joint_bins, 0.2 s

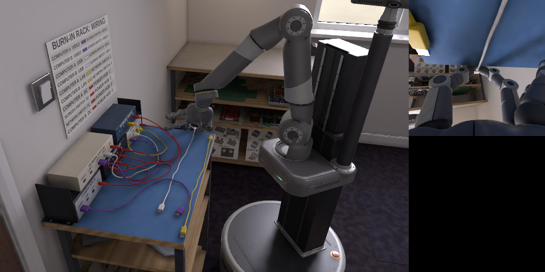R joints 44 4 10 135 -60 42 18, 339 -333 9, -5 -49 -87, 92 -35 15, 9, tips 0 -17 175, 30 126 156, 0 15 177, -30 126 155. Torso joints 534. Base. Camera 811 855 756, -34 -78 -52, -92 38 3

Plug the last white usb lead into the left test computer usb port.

128 119 129 121 145 142 101 0 128 128 128 128 128 128 128 128 128 128 128 128 128 128 128 128
